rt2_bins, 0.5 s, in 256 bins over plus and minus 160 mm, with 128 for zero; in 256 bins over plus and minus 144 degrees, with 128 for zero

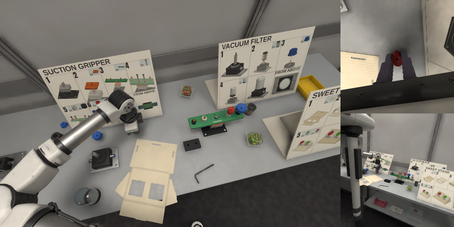R 664 57 20, 0 1 -100, 100 0 0, 18. Base. Camera 354 -57 655, 49 -7 -87, -21 -98 -4

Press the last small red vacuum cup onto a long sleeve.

0 128 127 143 128 128 128 255 128 128 128
